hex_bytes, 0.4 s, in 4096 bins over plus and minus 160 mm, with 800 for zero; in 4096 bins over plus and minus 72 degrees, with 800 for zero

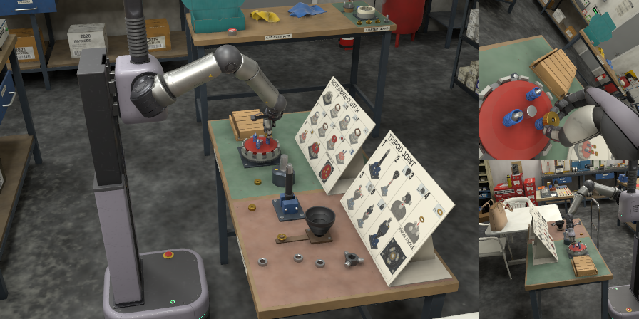R 88 1028 1886, 0 100 0, -12 0 99, 17, tips 13 23 104, 19 54 105, 5 52 105, -8 35 48. Base. Camera 1123, -1 52 86, 100 2 0

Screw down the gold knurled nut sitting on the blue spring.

8067F88097FF803D0EF90800800800800800800800800800800800800800800800
